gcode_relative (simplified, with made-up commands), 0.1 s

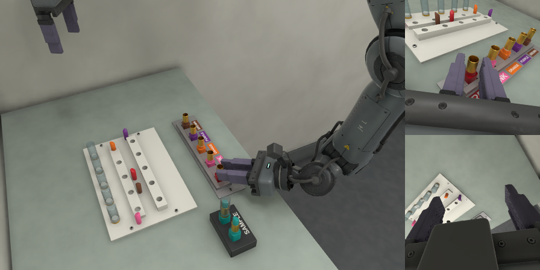R 534 22 264, 0 0 -100, 0 -100 0, 94. L 126 219 49, 94 -23 -24, -23 -97 0, 24. Base. Camera 108 760 668, 9 -72 -69, -99 -11 -1

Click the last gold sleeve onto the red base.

T2 G91 G1 X0.0 Y0.0 Z0.0 A0.0 B0.0 C0.0 S29.6
